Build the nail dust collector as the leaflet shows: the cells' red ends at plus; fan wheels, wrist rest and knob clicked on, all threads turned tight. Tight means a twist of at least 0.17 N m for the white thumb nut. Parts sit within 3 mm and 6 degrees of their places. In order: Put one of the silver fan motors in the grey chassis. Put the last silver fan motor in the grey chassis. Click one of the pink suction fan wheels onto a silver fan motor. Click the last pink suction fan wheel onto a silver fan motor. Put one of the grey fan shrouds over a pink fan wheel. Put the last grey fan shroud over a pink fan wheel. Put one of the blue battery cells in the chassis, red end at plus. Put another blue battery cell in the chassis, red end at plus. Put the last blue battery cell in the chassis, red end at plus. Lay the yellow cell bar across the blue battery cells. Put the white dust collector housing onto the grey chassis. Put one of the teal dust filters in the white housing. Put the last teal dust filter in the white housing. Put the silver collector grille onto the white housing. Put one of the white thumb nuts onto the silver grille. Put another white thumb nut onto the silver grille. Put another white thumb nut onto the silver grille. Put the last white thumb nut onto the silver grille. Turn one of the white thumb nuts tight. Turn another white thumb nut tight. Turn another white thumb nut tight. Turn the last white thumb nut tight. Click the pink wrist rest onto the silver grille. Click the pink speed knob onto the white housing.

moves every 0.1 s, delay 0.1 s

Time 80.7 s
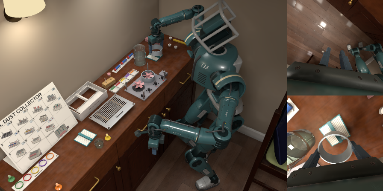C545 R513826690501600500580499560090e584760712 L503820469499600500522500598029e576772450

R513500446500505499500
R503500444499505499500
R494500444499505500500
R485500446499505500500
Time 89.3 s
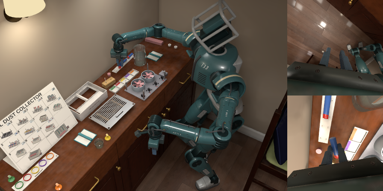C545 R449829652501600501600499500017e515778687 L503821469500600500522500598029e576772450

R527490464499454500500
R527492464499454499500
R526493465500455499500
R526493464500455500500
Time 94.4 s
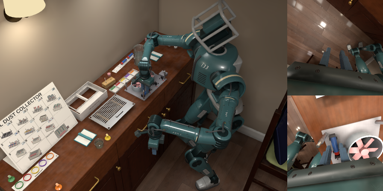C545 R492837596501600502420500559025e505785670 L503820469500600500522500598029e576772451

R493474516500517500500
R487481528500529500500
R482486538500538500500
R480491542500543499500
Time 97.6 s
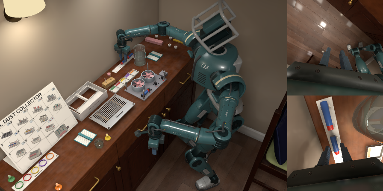C545 R451840681502600501585499448032e524780695 L503820469500600500522500598029e576772451

R500509500
hold
hold
R500500500500500500468
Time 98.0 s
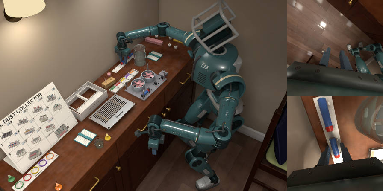C545 R451844681502600501585499448032e524781694 L503820469500600500522500598029e576772451

hold
hold
hold
hold
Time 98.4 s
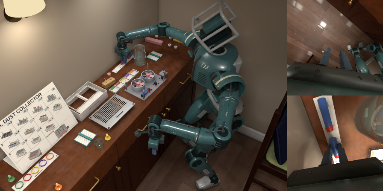C545 R451844681502600501585499448017e524781694 L503820469500600500522500598029e576772451

hold
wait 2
R500493500
R500485500
R501473499
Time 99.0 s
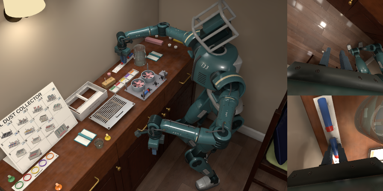C545 R451843681502600501585499448017e524781694 L503821469500600500522500598029e576772451

R503464497500499500500
R506464494500495500500
R509472490500489500500
R515481480500476500500
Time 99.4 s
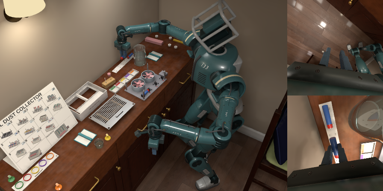C545 R452828680502600501588499452017e526776697 L503820469500600500522500598029e576772450

R521487471500465500500
R524493467500458499500
R525497465499456499500
R526499464499455499500
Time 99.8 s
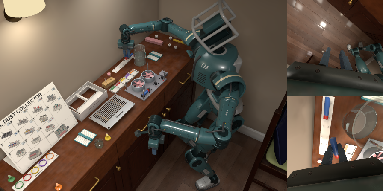C545 R460823669501600501600499496017e529776699 L503820469500600500522500598029e576772450

R527500464500455500500e504498503
R527501464500455500500e501497501
R526501464500455499500
R525502463500455499500
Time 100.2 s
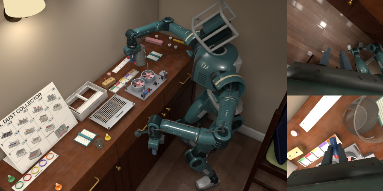C545 R472823654501600501580499560017e531775700 L503821469500600500522500598029e576772451

R526502464499455500500
R526503464499455500500
R526504463500455499500
R526505463500455499500
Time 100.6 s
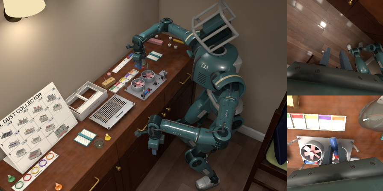C545 R483824638501600501524499597017e528776698 L503820469500600500522500598029e576772451

R526505464500455500500
R526506465500456500500e484504486
R526509465500456500500e482505482
R523513468499460500500e484508482
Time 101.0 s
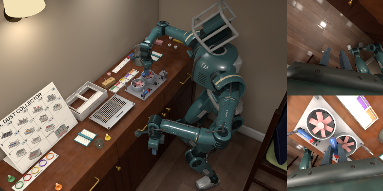C545 R495826623501600501458499591017e521778693 L503820469500600500522500598029e576772451

R519516473499467499500e486509484
R512516484500480500500
R505514493500492500500
R501508498500498500500
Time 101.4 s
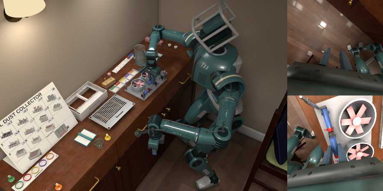C545 R503832612501600501421500561017e515782686 L503821469500600500522500598029e576773450

R500503500
hold
hold
R500504501
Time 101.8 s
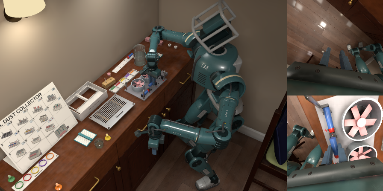C545 R503834611501600501419500559017e515783686 L503820469500600500522500598029e576772450

R501509501
R501509501
R500506501
R499504499
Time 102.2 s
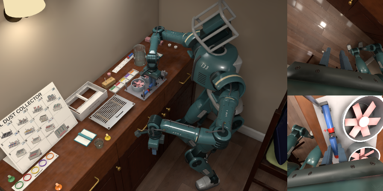C545 R504837612501600501419500559017e516784686 L503820469500600500522500598029e576773450

R499503498
R499504499
R499505500
R500506500
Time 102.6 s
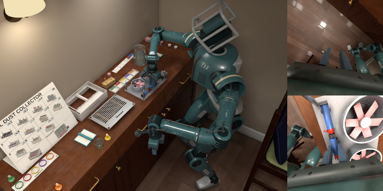C545 R503839611501600501419500559017e516785686 L503820469500600500522500598029e576772451

R500507500
R500507500
R500506500
hold
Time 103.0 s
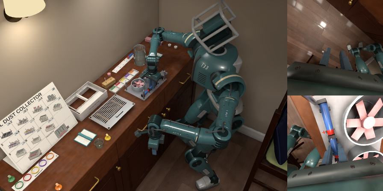C545 R503842611501600501419500559017e516786686 L503820469500600500522500598029e576772450

R500501500
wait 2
R500501500500500500510
R500501500500500500508
hold
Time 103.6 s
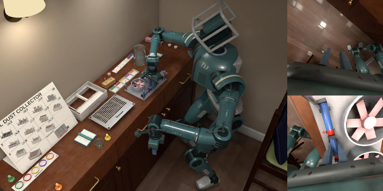C545 R503842611501600501419500559021e516786686 L503821469500600500522500598029e576773450

hold
hold
R500500500
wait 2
R500494500
R500486500
R497477502500503499500
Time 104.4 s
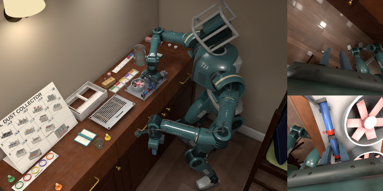C545 R503842611501600501419500559025e516786686 L503820469500600500522500598029e576773450

R493472506500506499507
R482469513501515498500
R472470521502524497500
R466473526501531498500
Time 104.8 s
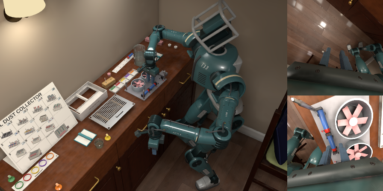C545 R499830614502600502427500568025e516781687 L503820469499600500522500598029e576773450

R464475529500535500500
R464476533500538502500
R465478535500540503500
R467479538501542502500
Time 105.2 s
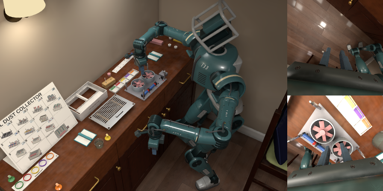C545 R484819627503600501470500595032e519777691 L503820469499600500522500598029e576773450

R470480539501543501500e507491507
R474481541500544500500e507490507
R478483542500544500500e508493507
R482483545501545500500e507493507
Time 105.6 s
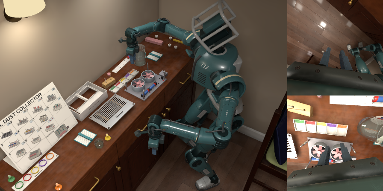C545 R469809646502600500542499591032e524772695 L503821469500600500522500598029e576772451

R485484546501545500500
R490487548500544500500
R493489549499543500500
R496494549493542500500
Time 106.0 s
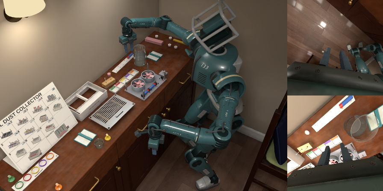C545 R464803663502600500586498551032e527770698 L503821469500600500522500598029e576772451

R498499547486541501500
R501507545480539503500
R502515543478536506500
R501525539479532509500
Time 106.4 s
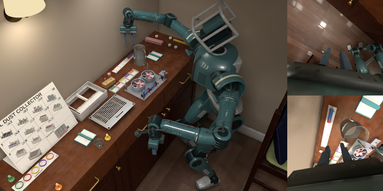C545 R463803684496598481600502491032e537770704 L503821469499600500522500598029e576772451

R501533533483526510500
R501541526487520508500
R501547518491514507500
R500548511495508505500
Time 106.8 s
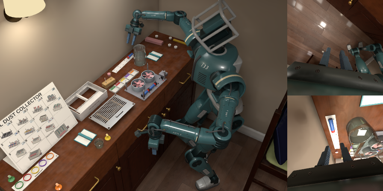C545 R463817698473588462587505451032e554769711 L503820469499600500522500598029e576772451

R501544506498504503500
R500532502
R500519500
R500509500
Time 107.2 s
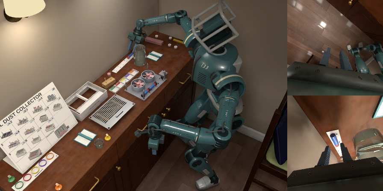C545 R464835701465585460582506443032e555769711 L503820469500600500522500598029e576772451

hold
hold
hold
R499503498
R498505496
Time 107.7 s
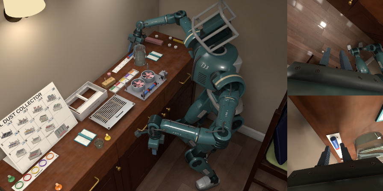C545 R464838701466585460582507444032e555769711 L503820469500600500522500598029e576772451

R497508495
R496510495
R496510496
R497507497
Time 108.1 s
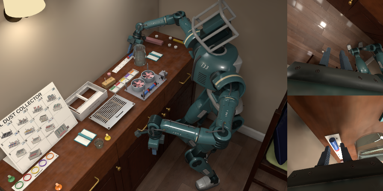C545 R463841699466585460582507444032e553771710 L503820469500600500522500598029e576772450

R498504498
hold
hold
R500500500500500500468
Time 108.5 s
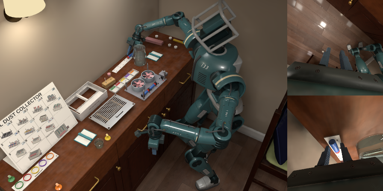C545 R462843698466585460582506444032e552771710 L503820469500600500522500598029e576772450

hold
hold
hold
hold
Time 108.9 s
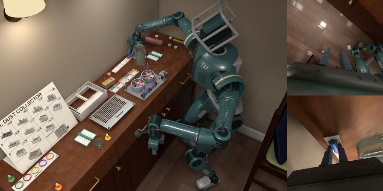C545 R462843698466585460582506444017e552771710 L503820469500600500522500598029e576772450

hold
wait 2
R500493500
R500485500
R501472500
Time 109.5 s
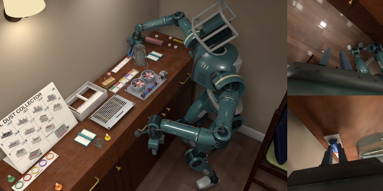C545 R462841698466585460582507444017e552771710 L503820469500600500522500598029e576772450

R501460499
R501452498501498499500
R501449494502495498500
R503450487506487494500
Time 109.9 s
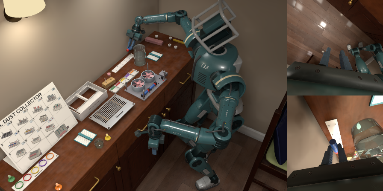C545 R462821697468586460584507446017e555768711 L503820469500600500522500598029e576772451

R505455480512479491500
R506465474518471490500
R507475470522465490500e460501484 Le500500499
R508485468523463492500
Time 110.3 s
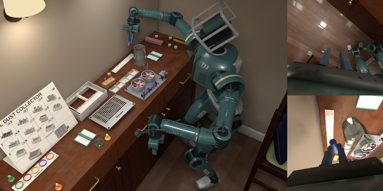C545 R464805689490595472598504478017e545770708 L503820469500600500522500598029e576772451

R509491466522461496500
R510497464516459500500
R512500461509457501500
R516503459504456501500
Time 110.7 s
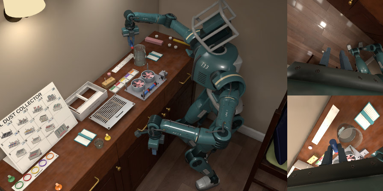C545 R468802675502600499592499538017e535770703 L503821469500600500522500598029e576772451

R518506459501456500500
R521509460500456500500
R524512460499456500500e499500500
R528513460499456499500e499499501
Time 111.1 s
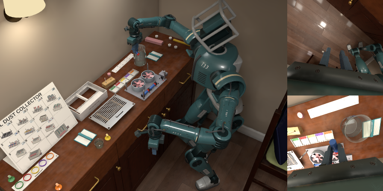C545 R477805657501600502549498587017e533771702 L503821469500600500522500598029e576772451

R530514461499456498500
R533515463499458494500
R536516466500459488500
R538517469503461482500
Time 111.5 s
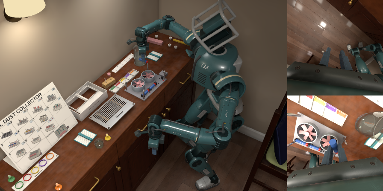C545 R493812639509600503477499597017e529773699 L503820469499600500522500598029e576773451

R538518472508463478500e466503473
R538521475512464478500e462495465
R536525478514467481500e462488460
R529529484512475487500e470490464
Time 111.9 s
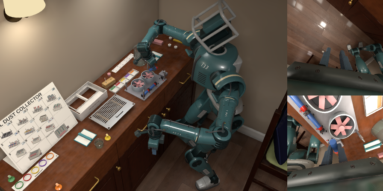C545 R509821629531590531430500571017e513772685 L503821469500600500522500598029e576773451

R519531490509483492500e478495470
R510526495505492496500e487497481
R503518498501498499500e495495492 Le499499500
R500509499e499495498
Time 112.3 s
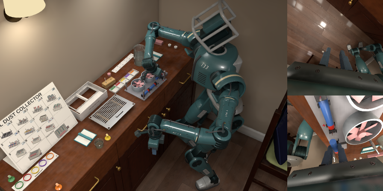C545 R515831626532584544419500559017e507770676 L503820469500600500522500598029e576773451

hold
hold
hold
R500499503501500500500
R500500505502499499500
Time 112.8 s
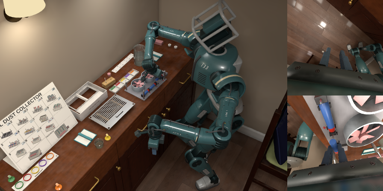C545 R515833626532584543419500559017e507769676 L503820469500600500522500598029e576773451

R500505504
R500509501
R500509500
R500507500
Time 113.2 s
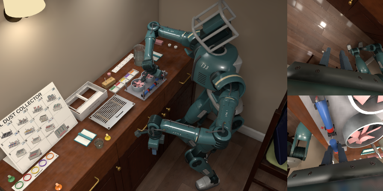C545 R515834627533583545419500559017e507770676 L503820469500600500522500598029e576773451

R500504499
R499503499
R499504499
R499505500
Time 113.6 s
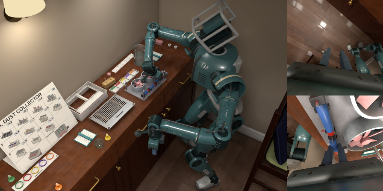C545 R514837627532583545419500559017e506771675 L503820469500600500522500598029e576773450

R500506500
R500507500
R500506500
R500505500
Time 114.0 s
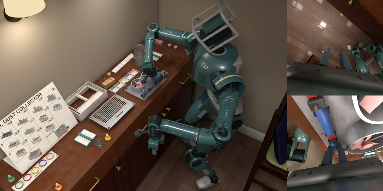C545 R514839627532583545419500559017e506772675 L503820469500600500522500598029e576773450

R500503500
R500502500
hold
hold
